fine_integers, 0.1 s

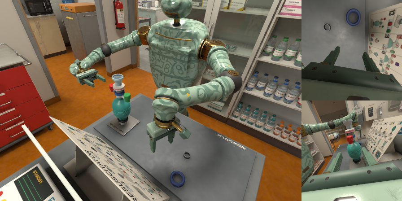R 557 -168 209, 1 100 0, 100 -1 0, 60. L 614 301 140, 0 0 -100, 94 -33 0, 70. Base. Camera 925 489 625, -62 -49 -61, -63 77 2
55661,-16756,20877,-12213,-12038,-12137,6031,61399,30087,14015,-25610,-18175,72,7038,0,0,0

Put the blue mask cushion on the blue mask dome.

55670,-16755,20844,-12225,-12017,-12155,6031,62169,34438,10665,-25674,-18075,-93,7038,1,5,2
